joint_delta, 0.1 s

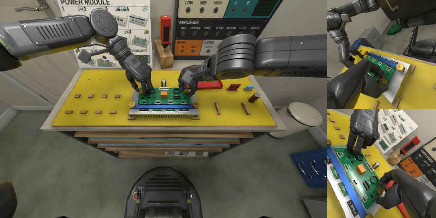R joints 130 43 -110 124 73 -58 62, 482 -93 75, 0 0 -100, 90 43 0, 29, tips 15 25 124, 24 69 125, 7 69 126, -10 40 66, -22 39 60. L joints 120 35 -106 89 141 -73 -77, 484 91 74, 0 0 -100, 50 87 0, 15, tips 18 -31 124, 24 -61 125, 5 -62 125, -10 -40 60, -21 -39 54. Torso joints 149. Base. Head 0 45. Camera 181 0 410, 54 0 -84, 0 -100 0

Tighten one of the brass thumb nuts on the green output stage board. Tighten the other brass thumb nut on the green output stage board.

R500500500500500500500501t500500500i500501500m500501500r500500500l500500500 L485478517468502445440485t497478492i498512495m501510496r500499498l500499499 B500500500
